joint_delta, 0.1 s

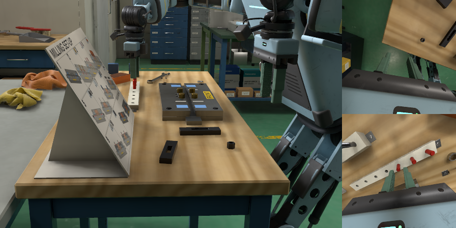R joints 125 49 -112 101 -86 75 -106, 507 -275 72, 0 0 -100, -40 -92 0, 24. L joints 129 95 -94 137 97 -99 42, 301 404 163, 0 0 -100, 0 -100 0, 44. Torso joints 430. Base. Camera 688 1178 375, -20 -93 -30, -98 21 2

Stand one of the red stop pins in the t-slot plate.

R486496497496490488503500 B500500500
